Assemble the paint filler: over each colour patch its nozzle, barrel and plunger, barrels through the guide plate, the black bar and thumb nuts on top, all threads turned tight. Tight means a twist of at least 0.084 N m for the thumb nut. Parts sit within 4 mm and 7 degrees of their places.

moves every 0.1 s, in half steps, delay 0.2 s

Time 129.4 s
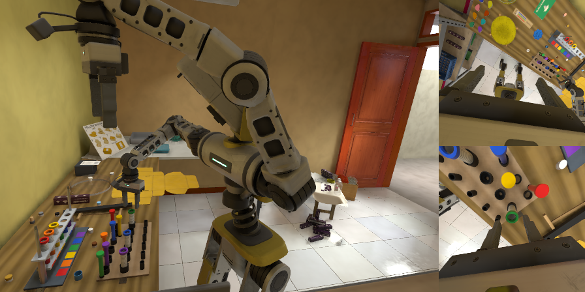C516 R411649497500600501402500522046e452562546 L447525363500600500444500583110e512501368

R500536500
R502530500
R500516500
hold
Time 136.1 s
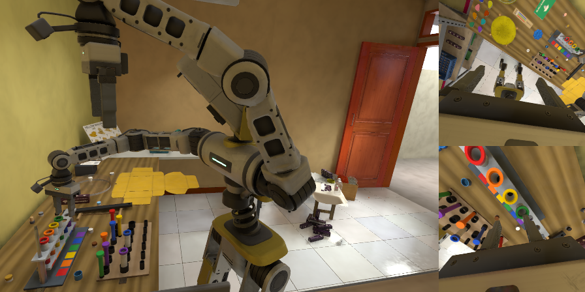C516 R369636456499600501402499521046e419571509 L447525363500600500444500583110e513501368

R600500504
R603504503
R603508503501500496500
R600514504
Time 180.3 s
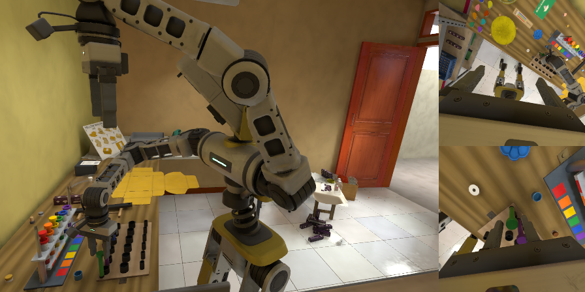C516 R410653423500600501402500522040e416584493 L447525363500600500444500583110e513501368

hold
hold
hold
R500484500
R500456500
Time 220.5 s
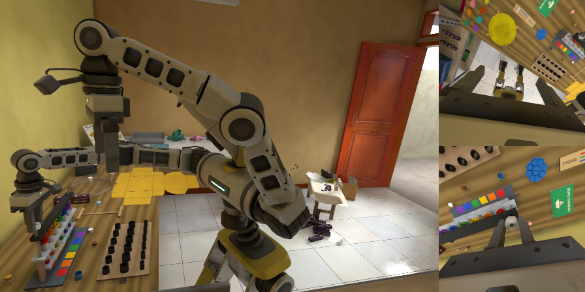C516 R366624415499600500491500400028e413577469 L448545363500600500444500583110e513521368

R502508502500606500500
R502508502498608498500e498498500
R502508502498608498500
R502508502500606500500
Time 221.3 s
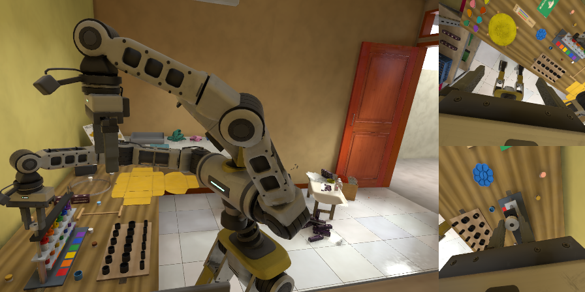C516 R366624415499600500400499510028e413577469 L447545363500600500444500583110e513521368

R504506501500606498500
R506506501500608498500e500498500
R506506501500608498500
R506506501498606498500
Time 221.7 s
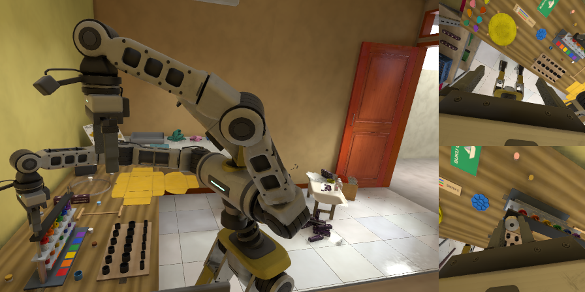C516 R366624415500600500437500578028e413577469 L447545363500600500444500583110e513521368

R506506499498606498500
R506506499498606498500
R504506499498606498500e501500506
R504506499498606498500
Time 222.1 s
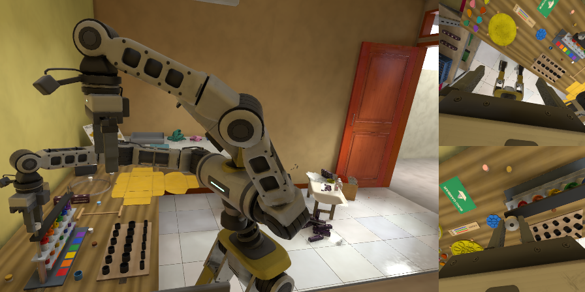C516 R366624415500600500511500599028e413577469 L447545363500600500444500583110e513521368

R504506499498608500500
R505506497498608500500
R503506496498606500500e500500502
R503506496498606500500
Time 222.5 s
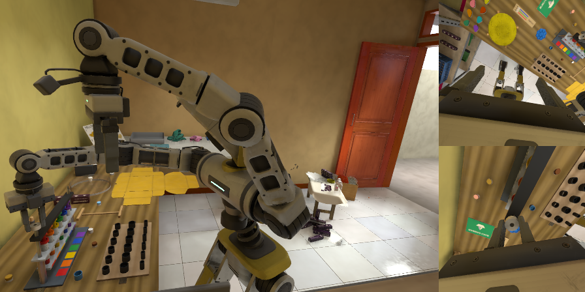C516 R366624415500600500578500562028e413577469 L447545363500600500444500583110e513521368

R502506498498606500500
R502506498498606500500
R500506498498600502500e497496504
R500506498498564502500
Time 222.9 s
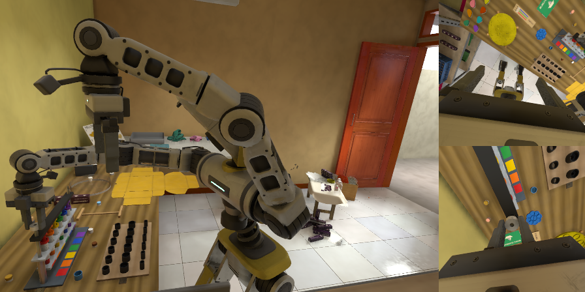C516 R366624415500600500599500489028e413577469 L447545363500600500444500583110e513521368

hold
R500506498500504500500
hold
hold
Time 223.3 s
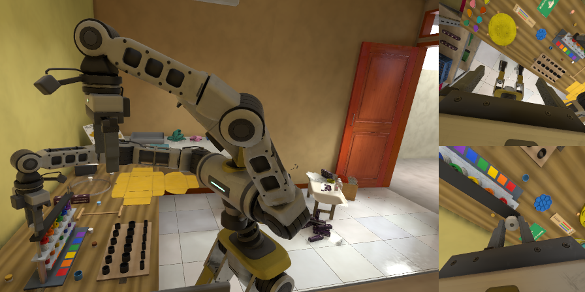C516 R366624415500600499588500453028e413576469 L448545363500600500444500583110e513521368

R500506498500500500510
hold
R500504498
hold
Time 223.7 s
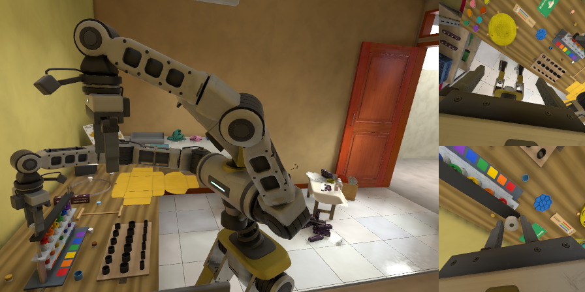C516 R366625415500600500588500453038e413577469 L447545363500600500444500583110e513521368

R500498500500492500500
R500500500500454500500
R500500500500414500500
R500500500500394500500
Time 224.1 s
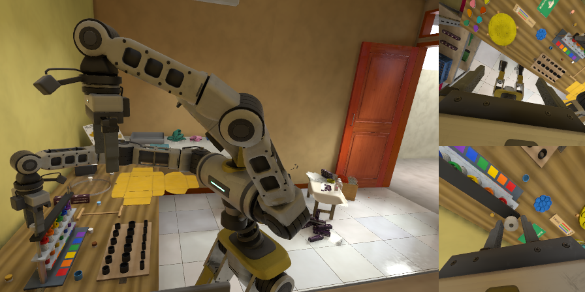C516 R366625415500600500594500466038e413577469 L447545363500600500444500583110e513521368

R502500500500390500500
R502500498500390500500
R500498500500390500500e500494498
R500500500500390500500
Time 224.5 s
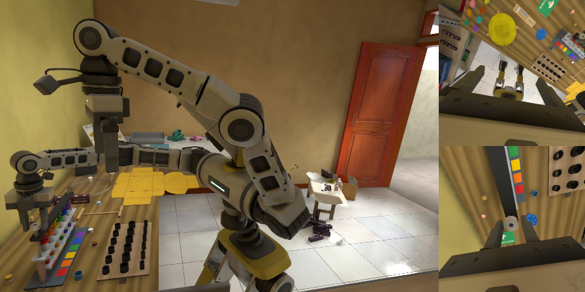C516 R366625415501600500590500544038e413578469 L447545363500600500444500583110e513521368

R500500500500390502500
R502502500500390500500
R502500502502390500500
R502498500502390500500e500496498
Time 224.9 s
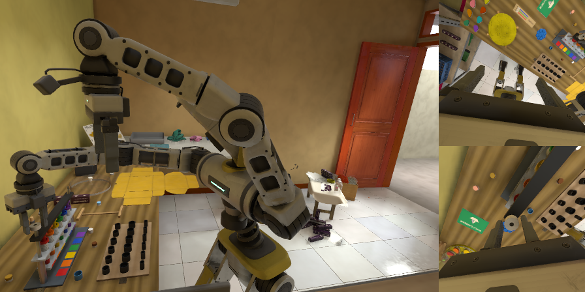C516 R367625415501600500529500596038e413578469 L447545363500600500444500583110e513521368

R500500500500390500500
R500500500500390500500
R500500502500390500500e500496502
R500498502500390500500
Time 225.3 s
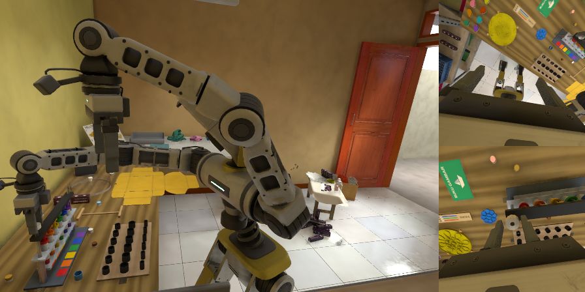C516 R367625415500600500449500586038e413578469 L447545363500600500444500583110e513521368

R498498502500390500500
R498502502502390500500
R500502500502390500500
R500500500500390500500e501496504
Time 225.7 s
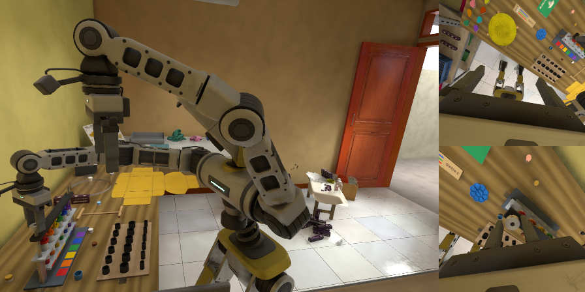C516 R366625415500600501402500522038e413577469 L447545363500600500444500583110e513521368

R500500500500390500500
R498498500500390500500
R498500498500390500500
R500500500500390502500
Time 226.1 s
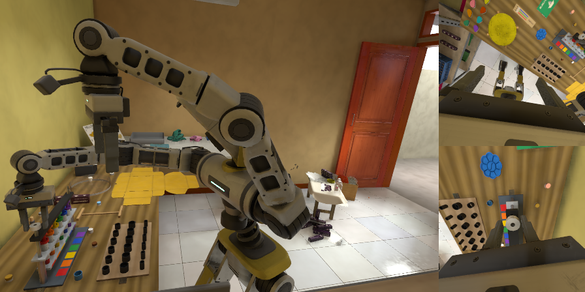C516 R366625415500600500418500443038e413577469 L447545363500600500444500583110e513521368

R500500500500390502500e498496502
R498500500502390500500
R498498498502390500500
R500500498500390500500
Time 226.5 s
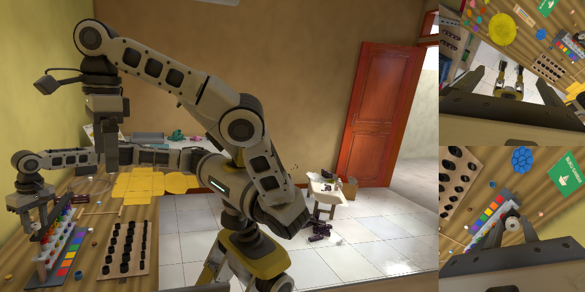C516 R366625415499600500486500401038e413577469 L447545363500600500444500583110e513521368

R500500500500396500500e500496502
R500500500500436500500
R500500500500478500500
R500502500500496500500
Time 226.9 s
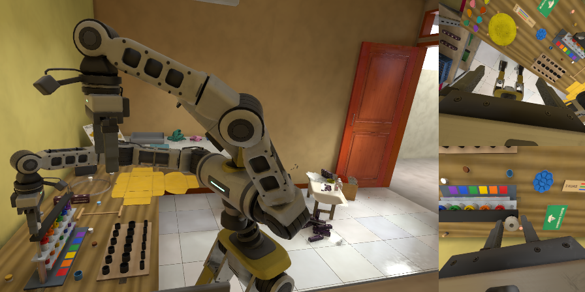C516 R366624415500600500551500414038e413577469 L447545363500600500444500583110e513521368

hold
hold
R500500500500502500484
hold
R500500500500500500500
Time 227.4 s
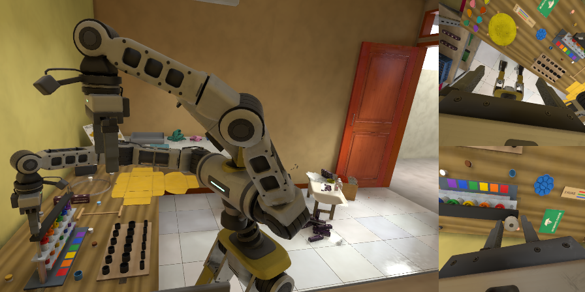C516 R366625415500600500553500415038e413577469 L447545363500600500444500583110e513521368

hold
R500500498500506500500
R500500498500546500494
R500500500498586500500
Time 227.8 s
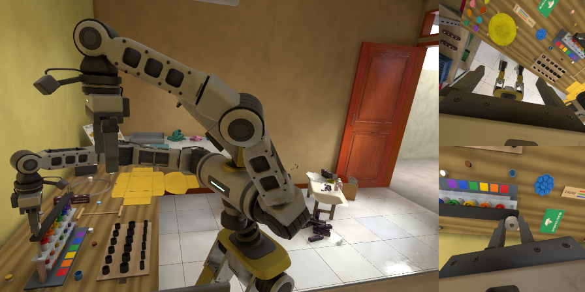C516 R366625415500600500552500415027e413577469 L447545363500600500444500583110e513521368

R500500500498604500500
R500500500500608500500e500498498
R500500500500610500500
R500500500498610500500
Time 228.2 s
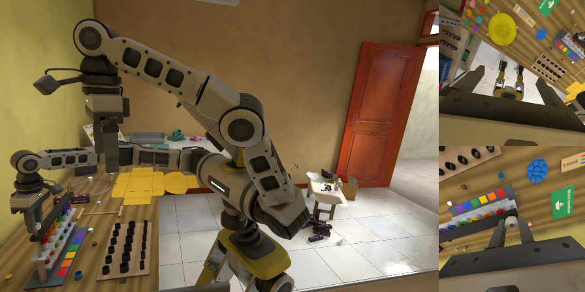C516 R366625415500600500493500400027e413577469 L447545363500600500444500583110e513521368

R500500500498610500500e501496504
R500500502498610500500
R502500502500610500500
R502500502500610500500
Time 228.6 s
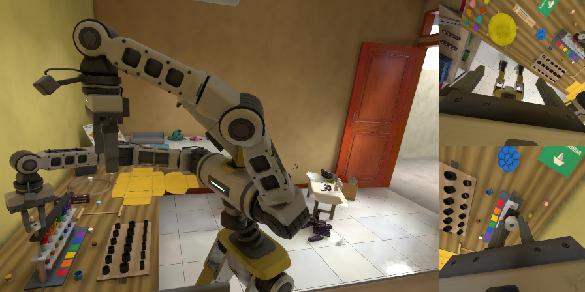C516 R366625415500600501422500437027e413577469 L447545363500600500444500583110e513521368

R502500502498610500500
R502500502500610500500e501498504
R502500502500610500500
R504500503500610500500
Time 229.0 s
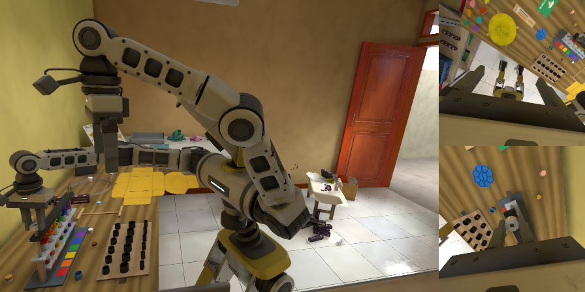C516 R366625415500600500401500514027e413577469 L447545363500600500444500583110e513521368

R504500503500610500500
R504500501500610500500e501496504
R504500501500610500500
R504500501500608500500
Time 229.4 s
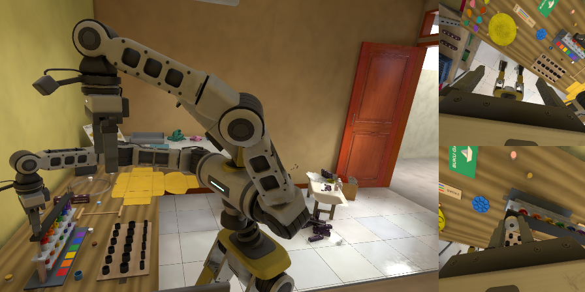C516 R366625415500600500443500582027e413577469 L447545363500600500444500583110e513521368

R504500501498608500500
R504500501498610500500e499498506
R504500499498610498500
R504500499498610500500
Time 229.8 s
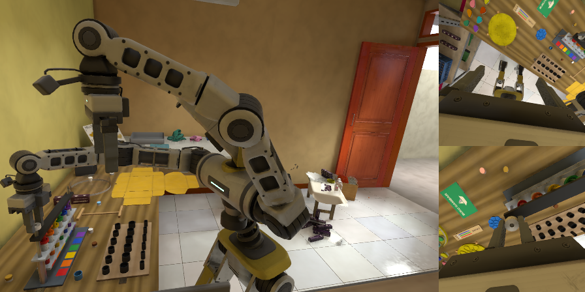C516 R366625415500600500521500598027e413577469 L447545363500600500444500583110e513521368

R504500499498610500500
R504500499498608500500e498498502
R502500498498608500500
R502500498498610500500
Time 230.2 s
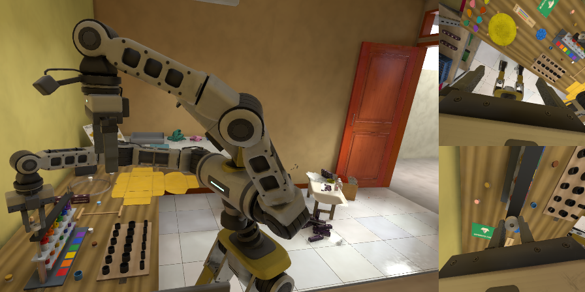C516 R366625415500600500586500551027e413577469 L447545363500600500444500583110e513521368

R502500498498610500500
R502500498500602502500e501496506
R502500498500564502500
hold
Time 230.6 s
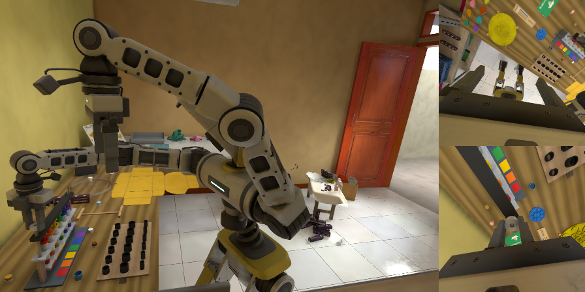C516 R366625415500600500596500473027e413577469 L447545363500600500444500583110e513521368

hold
R500500498500500500500
hold
hold
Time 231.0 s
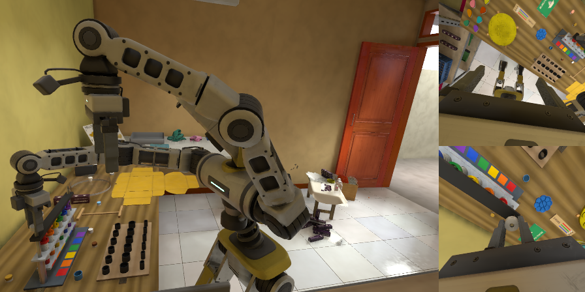C516 R366625415500600500589500455027e413577469 L447545363500600500444500583110e513521368

R502500498500498500510
hold
hold
hold
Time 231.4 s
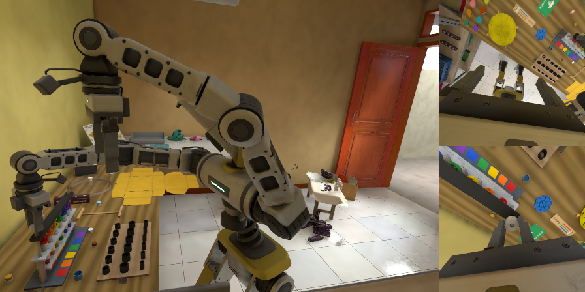C516 R366625415500600500589500455037e413577469 L447545363500600500444500583110e513521368

R498500500500492502500
R500500500500454500500
R500500500500414500500
R500500500500394500500
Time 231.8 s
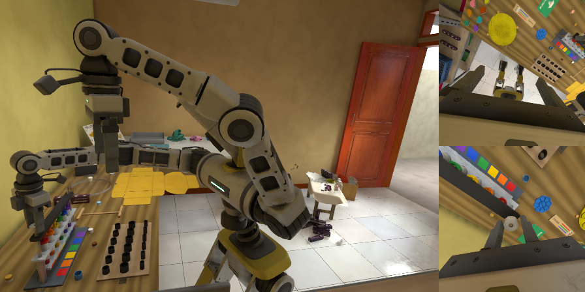C516 R366625414500600500592500461037e413577469 L447545363500600500444500583110e513521368

R500500502500390500500e500498502
R502500500500390500500
R500500500500390500500
R500500500502390500500
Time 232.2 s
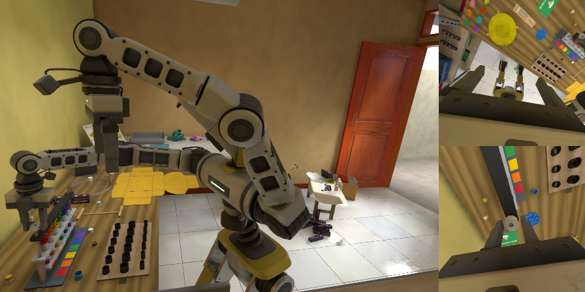C516 R366625415500600500593500537037e413577469 L447545363500600500444500583110e513520368

R500500500500390500500e500492498
R502500502500390500500
R500498502500390500500
R500500500502390500500
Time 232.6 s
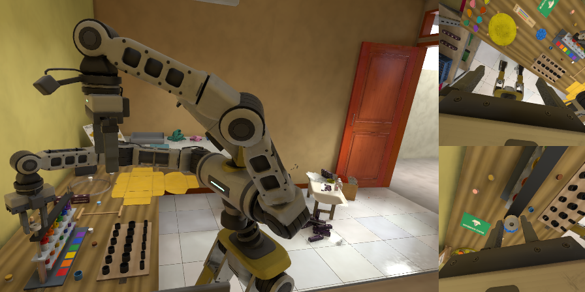C516 R366625415501600500536500593037e413577469 L447545363500600500444500583110e513521368

R500502500502390500500
R500500502500390500500
R500500502500390500500e498496500
R500500500500390500500
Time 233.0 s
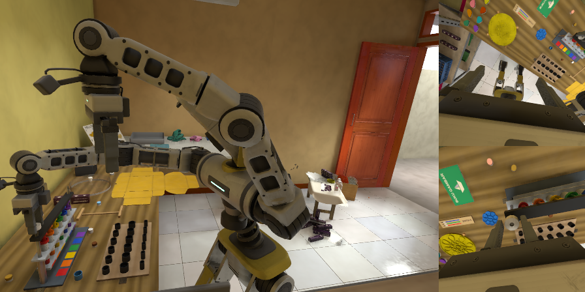C516 R367625415500600501456500590037e413578469 L447545363500600500444500583110e513521368

R500500498500390500500
R498500500502390500500
R498500500502390500500
R500500500500390500500e501494504
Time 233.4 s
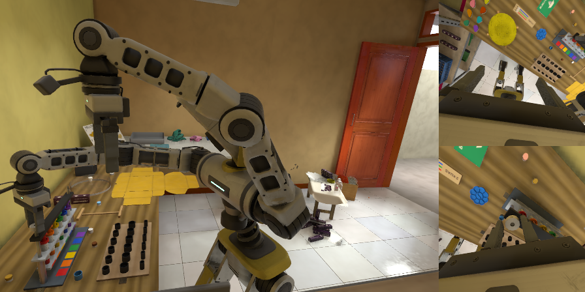C516 R366625415500600500404500529037e413578469 L447545363500600500444500583110e513521368

R500500500500390500500
R498498500500390500500
R500500500500390500500
R500502500500390500500
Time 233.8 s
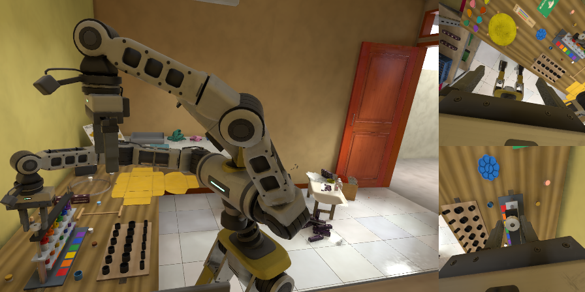C516 R366625415500600500414500450037e413577469 L447545363500600500444500583110e513521368

R500500500500390500500e501496504
R500500500500390502500
R500498498500390502500
R500500498502390500500
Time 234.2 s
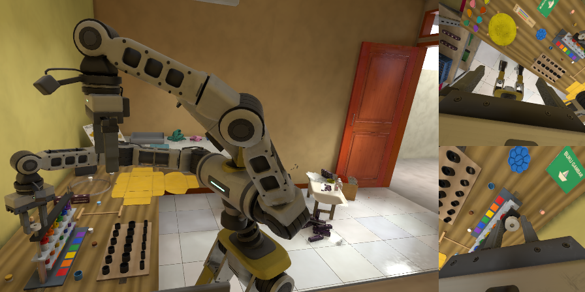C516 R366625415500600500478500402037e413577470 L447545363500600500444500583110e513521368

R500500498502396500500
R500500500500436500500
R500500502500476500500
hold
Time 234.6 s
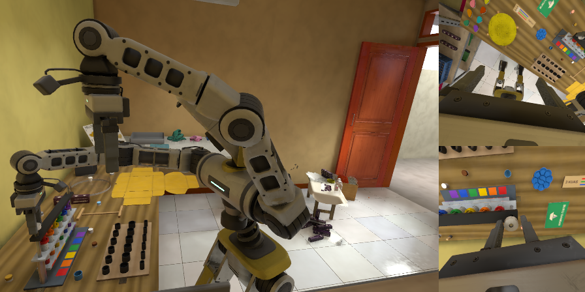C516 R366625415499600500552500414037e413578469 L447545363500600500444500583110e513521368

hold
R500500500500502500485
hold
hold
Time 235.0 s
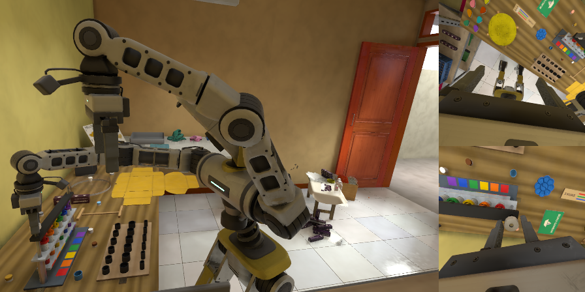C516 R366625415499600500556500417032e413578469 L447545363500600500444500583110e513521368

hold
R500500498500508500494
R500500498498546500500e498494498
R500500498498586500500
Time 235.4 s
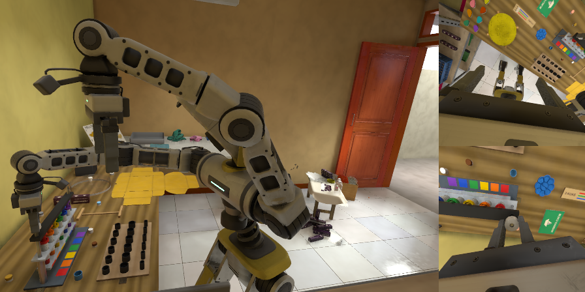C516 R366625415499600500553500415027e413578469 L447545363500600500444500583110e513521368

R500500500500606500500
R500500500498610500500
R500500500498610500500e501496504
R500500500498610500500
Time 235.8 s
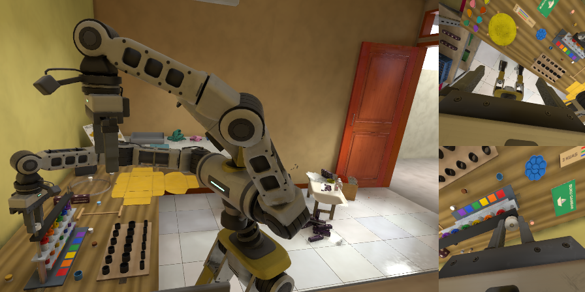C516 R366625415499600500484500401027e413578469 L447545363500600500444500583110e513521368

R500500500498610500500
R500500500498610500500
R502502502498610502500e497498506
R502502502498610502500
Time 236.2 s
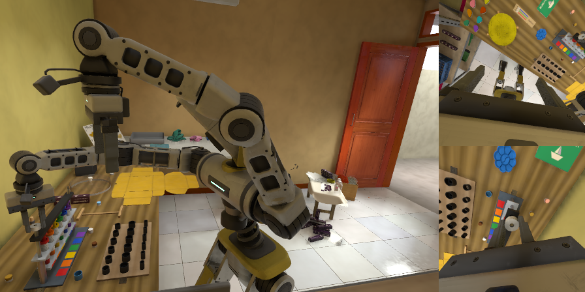C516 R366625415500600501417501444027e413578468 L447545363500600500444500583110e513521368

R502500502498610500500
R502500502498610500500
R502500502500610500500e501500504
R504500503500610500500
